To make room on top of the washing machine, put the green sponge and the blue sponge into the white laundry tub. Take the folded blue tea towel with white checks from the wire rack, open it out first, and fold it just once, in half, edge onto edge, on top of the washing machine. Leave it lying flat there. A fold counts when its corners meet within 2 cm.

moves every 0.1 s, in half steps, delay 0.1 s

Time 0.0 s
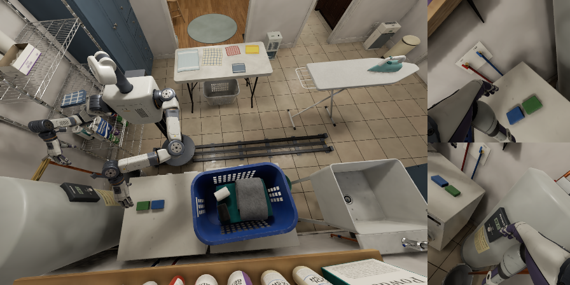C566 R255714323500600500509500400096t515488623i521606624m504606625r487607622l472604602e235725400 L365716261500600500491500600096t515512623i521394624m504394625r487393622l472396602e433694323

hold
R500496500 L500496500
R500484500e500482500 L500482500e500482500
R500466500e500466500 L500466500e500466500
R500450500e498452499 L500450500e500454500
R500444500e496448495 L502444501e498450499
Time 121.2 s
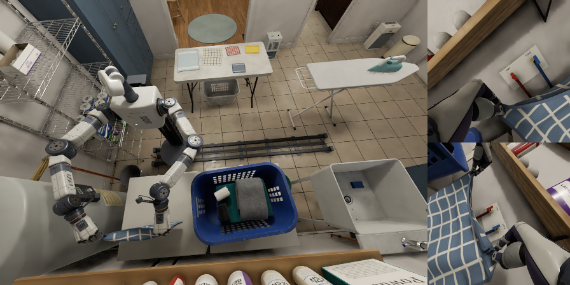C566 R347706211505585447577463448000t518537625i517551626m506545563r490543556l478542551e281677316 L428706218504591458492542590000t515459626i516445627m506455563r490457556l478458551e460697332

hold
hold
hold
hold
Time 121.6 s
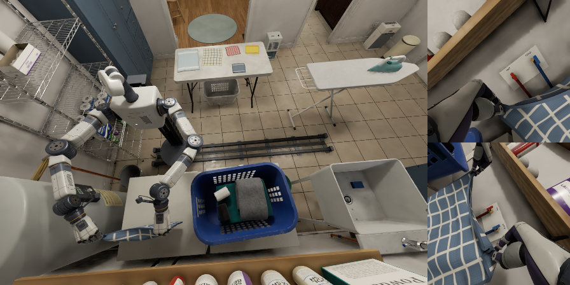C566 R347706211505585447577463448000t518537625i517551626m506545563r490543556l478542551e281677316 L428706218504591458492542590000t515459626i516445627m506455563r490457556l478458551e460697332

hold
hold
hold
hold
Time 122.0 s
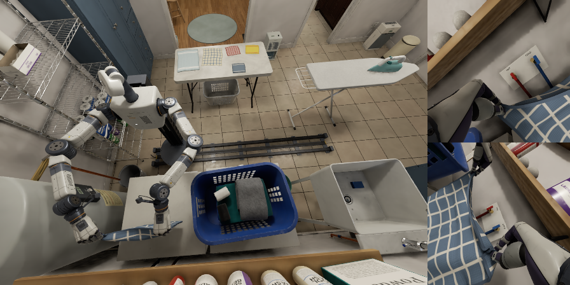C566 R347706211505585447577463448000t518537625i517551626m506545563r490543556l478542551e281677316 L428706218504591458492542590000t515459626i516445627m506455563r490457556l478458551e460697332

hold
hold
R499514509500494504500 L499514509502500501500
R498532520502488508500 L499532518
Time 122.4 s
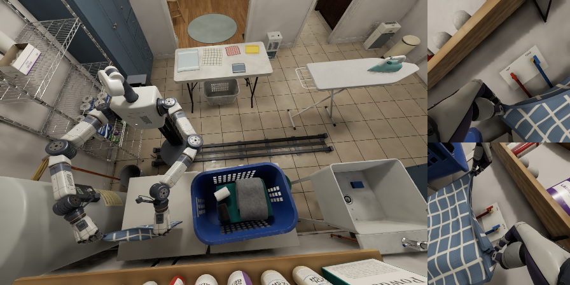C566 R347706211505585447577463448000t518537625i517551626m506545563r490543556l478542551e281677316 L428706218504591458492542590000t515459626i516445627m506455563r490457556l478458551e461697332

R495552532505480512500 L499552530504500500500
R496564539505474515500e473526503 L496566539507500500500e530526524
R495576548506470517500 L495576548509500501500e537526528
R495576553506472517500i506470484 L495576553509502501500
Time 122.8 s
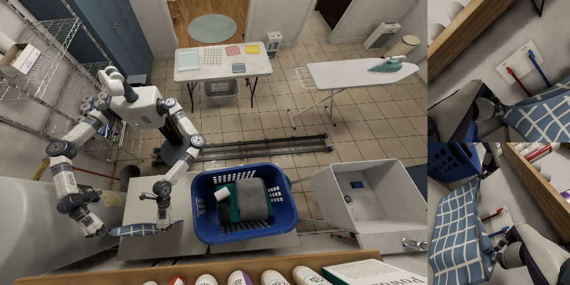C566 R347716217505586450585471457000t518537625i517551626m506545563r490543556l478542551e277681317 L428715223504592460492540591000t515459626i516445627m506455563r490457556l478458551e465702335

R494572557510476515500 L496574558508500502500
R496566558513480510500 L495570560506500501500
R494564561515484506500 L496566562506500501500
R492564565516488505500 L495562564506500501500
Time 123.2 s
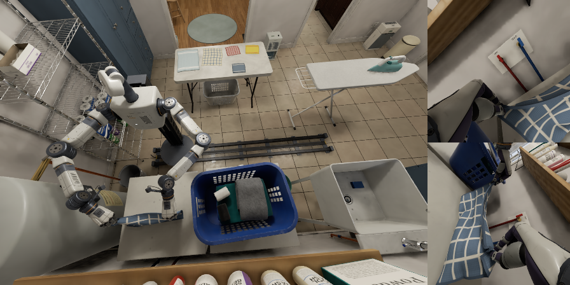C566 R346731228504590456594482471000t519536625i517551626m506545563r490543556l478542551e270687318 L427731235503594465492535593000t515459626i516445627m506455563r490457556l478458551e473708341

R491562567518490506500e472510512 L495562569506500501500
R493560568519490504500e475510511 L495562569507500500500
R494558566517488503500e474516513 L495562569
R493562568516488505500e478518510 L495562569506500501500
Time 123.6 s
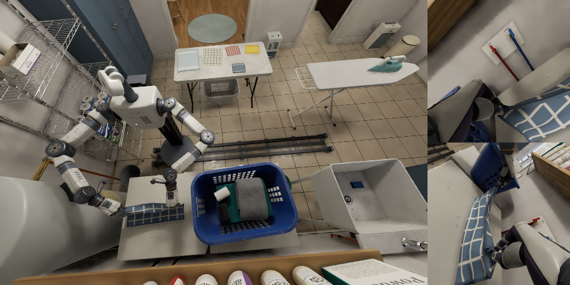C566 R344745244504595468597488478000t519536625i517551626m506545563r490543556l478542551e263691321 L426745251503595469491531595000t515459626i516445627m506455563r490457556l478458551e480715351

R493562568518488506500 L493562568506502501500
R494560566518490506500 L496560567507502500500e521514535
R492560565516490505500 L495562569507500500500e519512534
R493560568516490505500 L495562569
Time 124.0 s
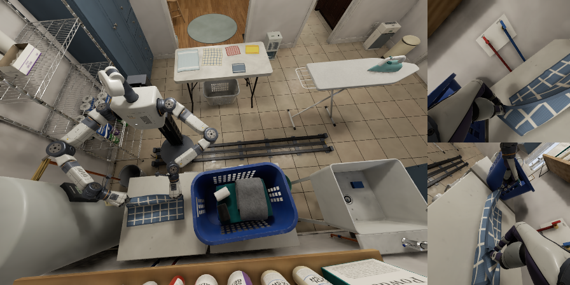C566 R343758258503598479599494485000t519536625i517551626m506545563r490543556l478542551e259694324 L425758265502596473492527596000t515459626i516445627m506455563r490457556l478458551e485719358

R493560568517488503500 L495562569506500501500
R492560565519488504500 L496560567506500501500
R494554557516490505500 L495554560506500501500
R496544546512492503500 L495546548504500500500
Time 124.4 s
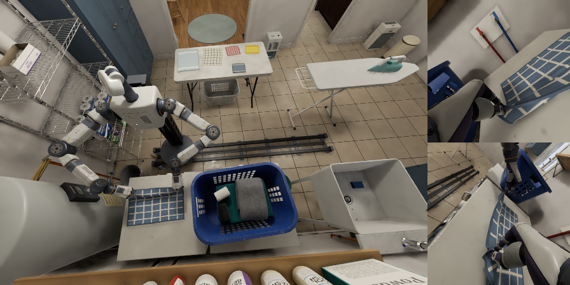C566 R341770272501600491600498492000t519536625i517551625m506545563r490543556l478542551e256700325 L424770279502597476492524597000t515459626i516445627m506455563r490457556l478458551e488723366

R496538539508496502500e496508502 L498538538504500500500
R494534534506498501500 L499534534504500500500
R495532532506500501500 L500532532507500500500
R494532529506500501500 L498532531e504502509
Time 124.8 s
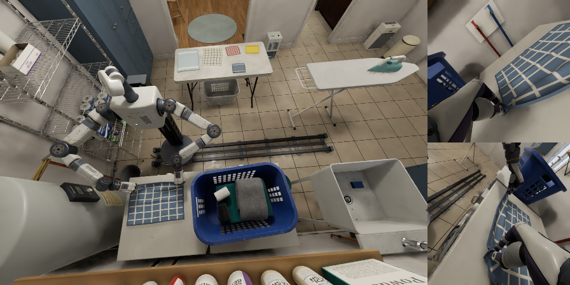C566 R340778280500600496600500495000t519536625i517551625m506545563r490543556l478542551e255702326 L423778287502598479491521597000t515459626i516445627m506455563r490457556l478458551e489725369

R495530527504500500500 L500530528504500500500
R496526523504500500500 L500526523504500500500
R496516514 L501516514
hold
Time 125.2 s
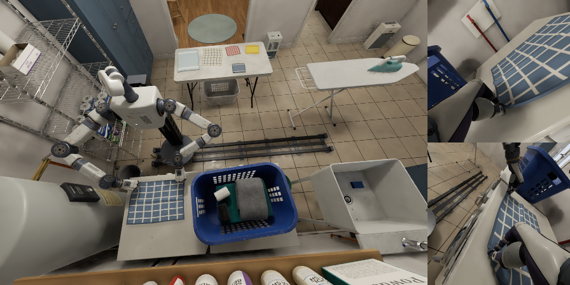C566 R339783285500600500600500495000t519536625i517551625m506545563r490543556l478542551e254704327 L423784293502598482491518598000t515459626i516445627m506455563r490457556l478458551e489726371

L500502500
R500500500
L500500500
hold
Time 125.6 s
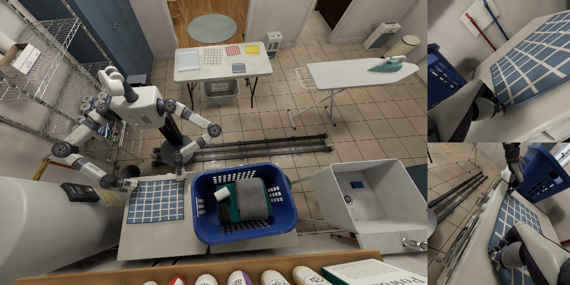C566 R339784286500600500600500495000t519536625i517551625m506545563r490543556l478542551e254704327 L423784293502598483491517598000t515459626i516445627m506455563r490457556l478458551e489726371

hold
R503496499500500507500
R503490499501500514500
R505482499500500523500
R505476499502500532500e544444472
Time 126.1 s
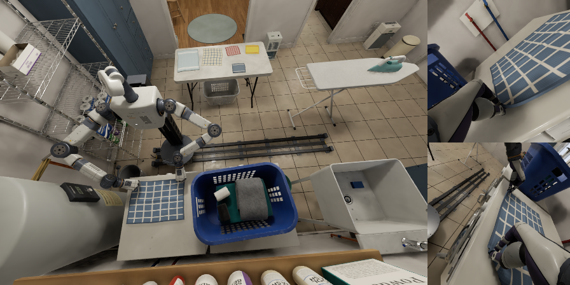C566 R339782285491600501599509495000t519536625i517551625m506545563r490543556l478542551e257700325 L423784293502598483491517598000t515459626i516445627m506455563r490457556l478458551e489726371

R505472499502500536500
R505472499501500538500
R505474499501500538500
R504476498500500535500
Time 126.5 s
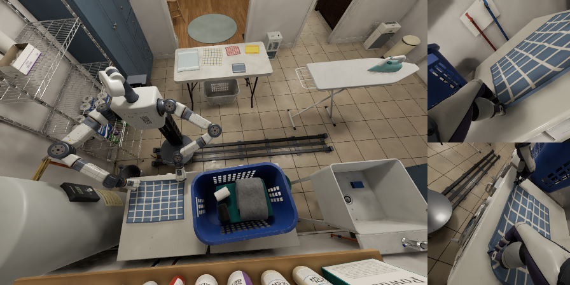C566 R340777285469595502595531495000t519536625i517551625m506545563r490543556l478542551e265691320 L423784293502598483491517598000t515459626i516445627m506455563r490457556l478458551e489726371

R501482498501500526500
R501488498501500519500
R500494500
hold
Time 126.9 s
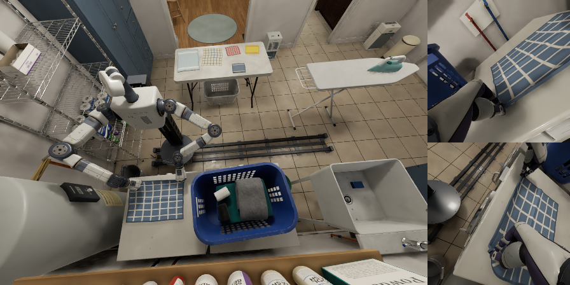C566 R340773285453588502588547495000t519536625i517551625m506545563r490543556l478542551e275685317 L423784293502598483492517598000t515459626i516445627m506455563r490457556l478458551e489726371

hold
hold
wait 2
R498504503502506504500 L498500499
R495508504503512506500e511490497 L496500500
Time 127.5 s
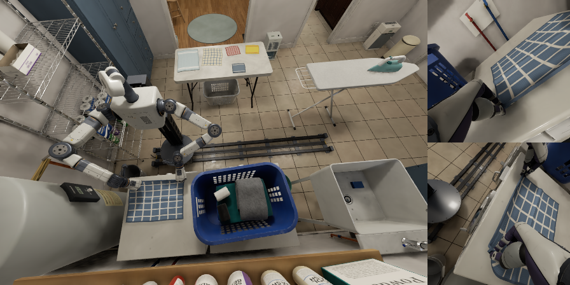C566 R340773285453588503588547495000t519536625i517551625m506545563r490543556l478542551e275685317 L423784293502598483491517598000t515459626i516445627m506455563r490457556l478458551e489726371

R491512507503522511500 L492500502
R489514507502530513500 L489500503
R485518510503534515500 L487502502
R486516508504534516500 L487500502
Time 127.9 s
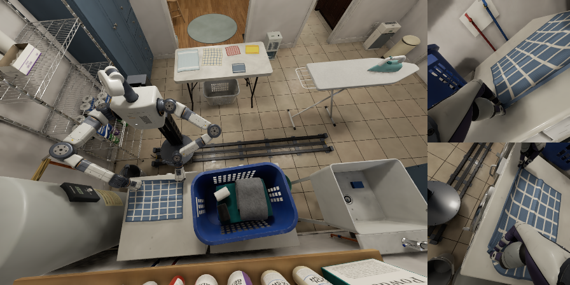C566 R338776287448585513582553481000t519536625i517551625m506545563r490543556l478542551e279683316 L421784293502598483491517598000t515459626i516445627m506455563r490457556l478458551e488727370

R489516507504530514500e513512494 L490500501
R493514505503524511500e502518497 L495500501
R496516502500514507500e502520497 L497500501
R501520498
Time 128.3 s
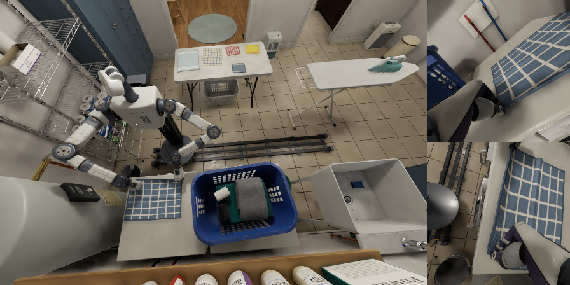C566 R335779289445579525572561467000t518536625i517551625m506545563r490543556l478542551e280686315 L419784293502598483491517598000t515459626i516445627m506455563r490457556l478458551e488728369

R507520495 L504500500
R512518491 L509500501
R516514489 L513500501
R516512489 L515500502
